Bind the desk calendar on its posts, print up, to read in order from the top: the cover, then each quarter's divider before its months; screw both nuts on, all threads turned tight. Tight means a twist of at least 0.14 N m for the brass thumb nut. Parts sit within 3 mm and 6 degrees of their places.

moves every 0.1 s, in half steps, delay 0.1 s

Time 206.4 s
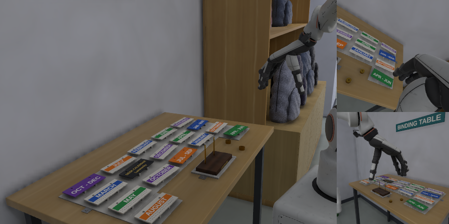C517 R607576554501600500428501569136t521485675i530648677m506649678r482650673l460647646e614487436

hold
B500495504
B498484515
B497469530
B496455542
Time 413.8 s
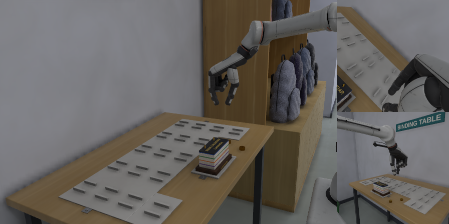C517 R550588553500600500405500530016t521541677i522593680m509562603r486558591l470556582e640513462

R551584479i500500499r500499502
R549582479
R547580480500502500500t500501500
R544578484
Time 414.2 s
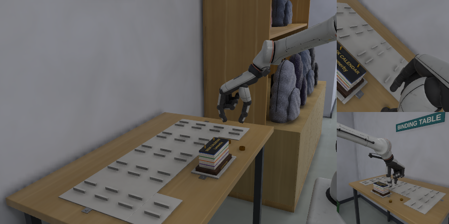C517 R560606548499600500404500530024t521534677i522599679m509562605r486557593l470556585e643513457

R533570486500500498500
R524560490
R513540494
R505526497
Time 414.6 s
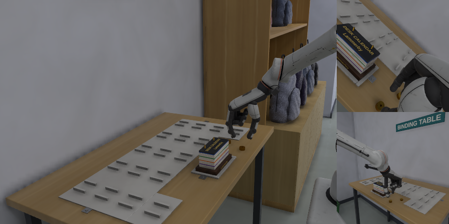C517 R568622546500600500405500530023t521535677i522599678m509562605r486557594l470556585e643513457

R500510500
hold
hold
hold
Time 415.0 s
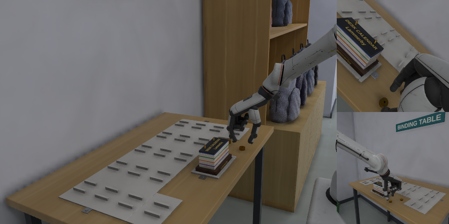C517 R568625545500600500405500530023t521535677i522599678m509562605r486557594l470556585e642513458

R500508500
R500518500
R500528500
R500532500
R500524500
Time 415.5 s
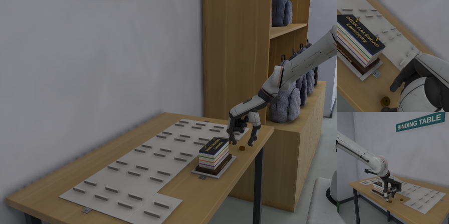C517 R568629545500600500405500530023t521535677i522599678m509562605r486557594l470556585e641513460

R502514500
R502506500
hold
hold
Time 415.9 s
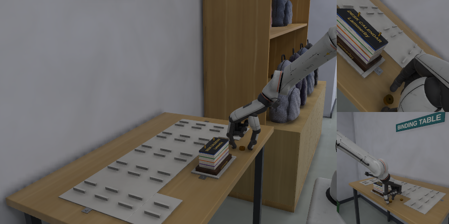C517 R568632545500600500405500530023t521535677i522599678m509562605r486557594l470556585e640513462

R500502498t500505500i500495500
R500500498
Rt500505500i500494500
R502500500t500505500i500493500
Rt500504500i500493500
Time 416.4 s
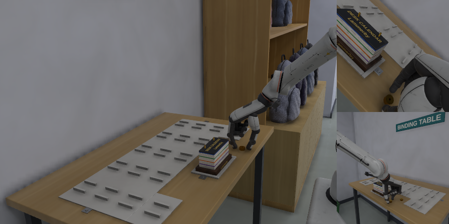C517 R568632545500600500405500530017t522540677i522595679m509562605r486557594l470556585e640513462

Rt500504500i500492499
Rt500504500i501492499
R500498498t500504500i501493500
R500486498t500505500i500497500
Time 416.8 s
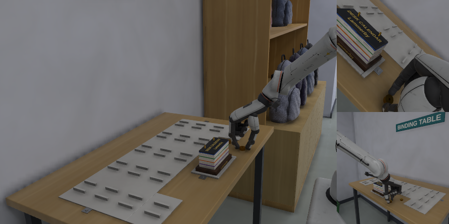C517 R568632545500600500405500530008t522545677i522586678m509562605r486557594l470556585e640513462

R500468500t500503499i500497499
R496440497t500507498i500493497m500500496r500500496l501500496
R491416494i501492497
R478402486t500510498i501492498m500500495r500500496l501501496
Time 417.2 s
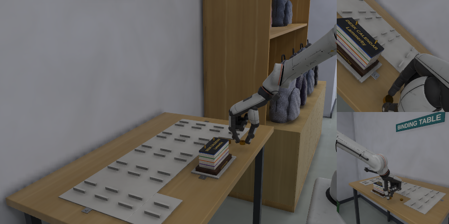C517 R568623545500600500405500530007t522545677i522585678m509562603r486557591l470556583e642513458

R464404477m500500495r500500496l501501496
R444422465r500500496
R426446453m500500496r500501496l501501497
R413474446m500500496r500501496l500501497
